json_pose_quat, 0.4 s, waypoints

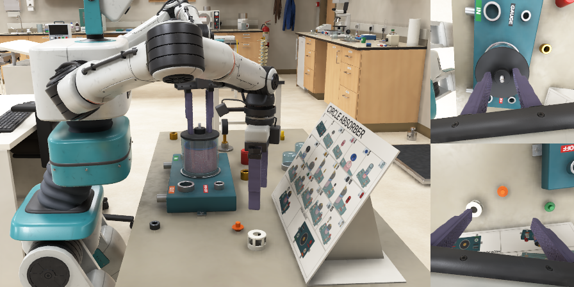R 434 -242 98, -1 0 -100, 35 94 0, 120. L 332 57 177, 0 0 -100, 99 17 0, 43. Base. Camera 214 -1178 506, 12 95 -29, 99 -13 -1
{"right": {"position": [0.434, -0.242, 0.098], "rotation": [0.002, -0.176, -0.984, 0.001], "gripper": 0.120}, "left": {"position": [0.332, 0.057, 0.177], "rotation": [0.001, 0.646, 0.763, -0.001], "gripper": 0.043}, "base": [0.000, 0.000, 0.000]}

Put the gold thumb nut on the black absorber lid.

{"left": {"position": [0.332, 0.058, 0.198], "rotation": [0.001, 0.641, 0.767, -0.001]}}
